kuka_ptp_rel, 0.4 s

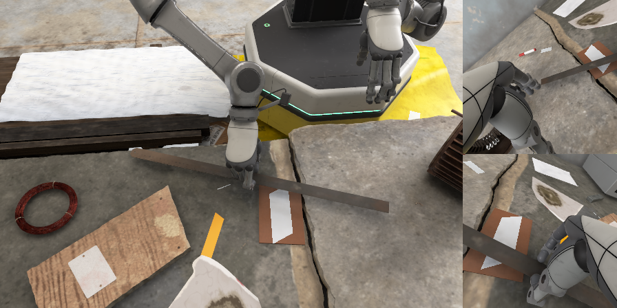R joints 30 64 -82 108 -2 -51 120, 533 -321 37, 7 18 -98, 93 -37 0, 13, tips 16 28 123, 19 67 124, 7 49 67, -12 47 60. L joints 12 -6 -61 120 -28 -111 51, 407 -62 212, 0 0 -100, -100 0 0, 104, tips 9 10 133, 25 -112 135, 7 -113 135, -11 -113 131. Torso joints 296. Camera 1023 -418 765, -61 6 -79, 9 100 0

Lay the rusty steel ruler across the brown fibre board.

R: PTP_REL {A1 3.82, A2 -7.23, A3 0.65, A4 -4.41, A5 5.15, A6 -6.74, A7 0.89}
R: GRIP(0.0)
R: SET_thumb({thumb_x 1.0, thumb_y 0.1, thumb_z -0.7})
